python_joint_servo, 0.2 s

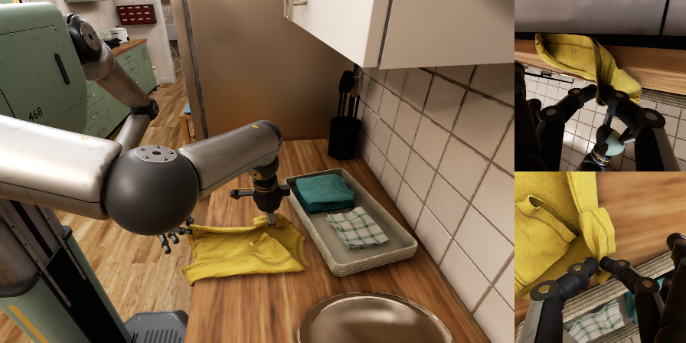R joints 75 12 -96 78 -59 -10 62, 560 61 984, 10 30 -95, -1 95 30, 0, tips 0 -11 145, 23 77 145, 0 6 148, -23 84 143. L joints 11 46 -104 123 63 -26 -65, 316 58 955, 75 -43 -50, 41 90 -15, 0, tips 0 9 146, 23 -85 142, 0 -9 148, -23 -78 145. Torso joints 920. Base. Camera 524 -529 1524, 0 84 -55, 100 -3 -4
right.servo_j([1.309, 0.218, -1.673, 1.359, -1.033, -0.171, 1.076])
right.gripper.move(0.000)
right.move_thumb(0.000, -0.011, 0.145)
right.move_index(0.023, 0.077, 0.145)
right.move_middle(0.000, 0.006, 0.148)
right.move_ring(-0.023, 0.084, 0.143)
left.servo_j([0.201, 0.803, -1.807, 2.150, 1.092, -0.451, -1.135])
left.gripper.move(0.000)
left.move_thumb(0.000, 0.009, 0.146)
left.move_index(0.023, -0.085, 0.142)
left.move_middle(0.000, -0.009, 0.148)
left.move_ring(-0.023, -0.078, 0.145)
torso.move(0.920)
base.move(0.000, 0.000, 0.000)

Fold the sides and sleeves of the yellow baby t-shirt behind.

right.servo_j([1.315, 0.245, -1.687, 1.375, -1.004, -0.140, 1.061])
right.move_thumb(0.000, -0.002, 0.142)
right.move_middle(0.000, -0.010, 0.140)
right.move_ring(-0.023, 0.089, 0.140)
left.servo_j([0.201, 0.793, -1.812, 2.144, 1.099, -0.450, -1.200])
left.move_thumb(0.000, -0.002, 0.142)
left.move_index(0.023, -0.086, 0.142)
left.move_middle(0.000, 0.006, 0.142)
left.move_ring(-0.023, -0.077, 0.146)
